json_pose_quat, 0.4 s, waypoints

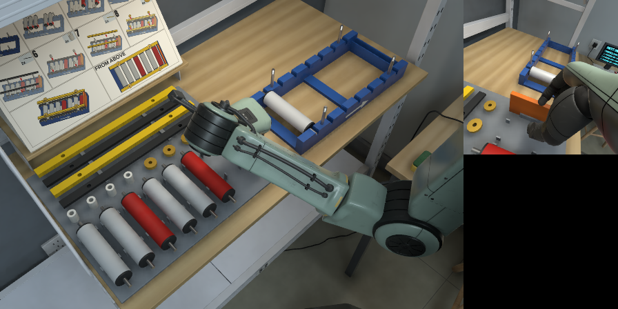R 418 308 115, 30 18 -94, 57 -82 3, 22, tips 20 27 148, 20 86 150, 8 52 89, -14 48 80. Base. Camera -195 378 855, 60 -7 -80, -12 -99 -1
{"arm": {"position": [0.418, 0.308, 0.115], "rotation": [0.040, -0.939, -0.294, -0.173], "gripper": 0.022, "thumb": [0.020, 0.027, 0.148], "index": [0.020, 0.086, 0.150], "middle": [0.008, 0.052, 0.089], "ring": [-0.014, 0.048, 0.080]}, "base": [0.000, 0.000, 0.000]}

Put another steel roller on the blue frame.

{"arm": {"position": [0.343, 0.412, 0.072], "rotation": [0.036, -0.936, -0.305, -0.170], "index": [0.019, 0.085, 0.150], "ring": [-0.014, 0.049, 0.079]}}
